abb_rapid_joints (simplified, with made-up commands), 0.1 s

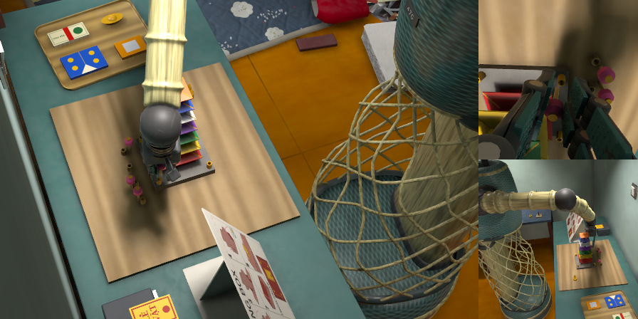R joints 95 10 48 90 94 59 -8, 715 21 117, -1 -17 -99, 100 -9 1, 20. Torso joints 824. Camera 821 884 1478, -18 -52 -83, -97 22 7
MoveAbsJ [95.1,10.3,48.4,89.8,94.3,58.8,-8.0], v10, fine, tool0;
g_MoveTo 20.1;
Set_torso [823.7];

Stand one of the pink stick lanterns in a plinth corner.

MoveAbsJ [94.3,10.0,48.3,88.5,94.3,58.6,-8.7], v60, fine, tool0;
g_MoveTo 19.2;
